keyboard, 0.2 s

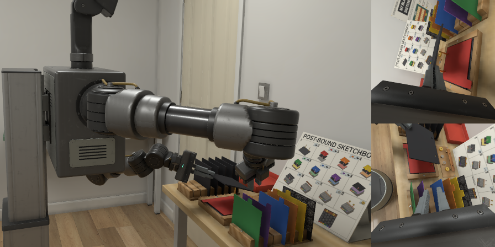R 226 379 1138, 14 77 62, 82 -44 36, 20. L 107 418 1337, 95 27 -13, -29 95 -12, 3. Base. Camera 544, 1 17 99, 100 -3 0

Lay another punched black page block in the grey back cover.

R> d33 f2 s10 k3 j8 L> d2 f17 s2 i2 l4 x3
